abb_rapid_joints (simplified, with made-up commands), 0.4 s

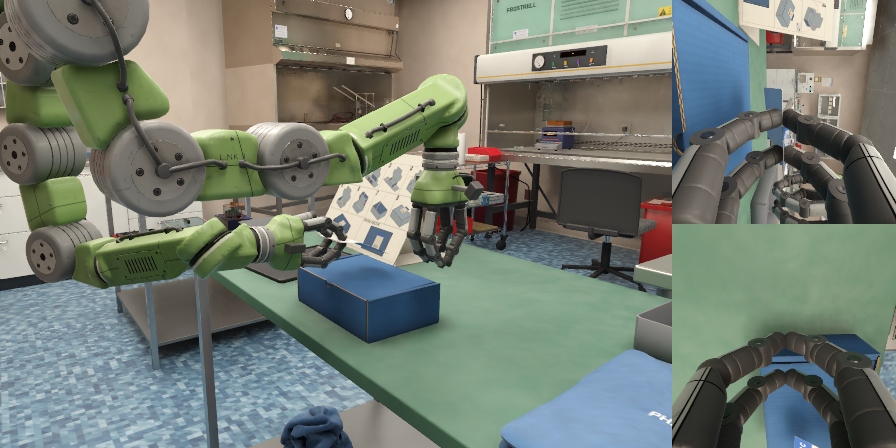R joints -4 19 58 33 125 142 -51, 605 -163 140, 0 0 -100, -100 1 0, 0, tips 19 -5 147, 18 7 147, -18 7 147, -18 -6 147. L joints -56 -13 10 106 80 80 49, 494 -6 156, 98 16 -11, 12 -1 99, 0, tips 18 4 145, 18 -8 145, -18 -6 147, -18 5 147. Torso joints 751. Base. Camera 6 -784 383, 52 82 -21, 84 -54 -1
T_ROB_R: MoveAbsJ [-3.9,18.7,58.0,33.1,124.6,141.8,-51.1], v10, fine, tool0;
T_ROB_R: g_MoveTo 0.0;
T_ROB_R: Set_thumb [18.8,-5.2,146.5];
T_ROB_R: Set_index [18.4,7.4,147.1];
T_ROB_R: Set_middle [-18.4,6.9,146.9];
T_ROB_R: Set_ring [-18.4,-5.6,146.5];
T_ROB_L: MoveAbsJ [-55.7,-13.0,9.8,105.7,79.9,79.6,49.1], v10, fine, tool0;
T_ROB_L: g_MoveTo 0.0;
T_ROB_L: Set_thumb [18.4,4.1,144.6];
T_ROB_L: Set_index [18.4,-8.2,144.7];
T_ROB_L: Set_middle [-18.4,-6.3,146.5];
T_ROB_L: Set_ring [-18.4,5.4,146.5];
Set_torso [751.1];
Set_base [0.0,0.0,0.0];

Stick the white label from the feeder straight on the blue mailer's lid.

T_ROB_R: MoveAbsJ [-3.9,18.3,58.3,33.2,124.5,142.0,-51.2], v10, fine, tool0;
T_ROB_R: Set_thumb [18.9,-1.8,145.0];
T_ROB_R: Set_index [18.4,2.2,145.1];
T_ROB_R: Set_middle [-18.4,2.9,143.9];
T_ROB_R: Set_ring [-18.4,-0.3,144.6];
T_ROB_L: MoveAbsJ [-53.8,-10.1,10.5,103.6,84.5,75.8,47.2], v80, fine, tool0;
T_ROB_L: Set_thumb [18.4,0.1,142.7];
T_ROB_L: Set_index [18.4,-1.3,141.6];
T_ROB_L: Set_middle [-18.4,6.9,140.1];
T_ROB_L: Set_ring [-18.4,-7.8,140.1];
Set_base [0.1,0.0,0.0];
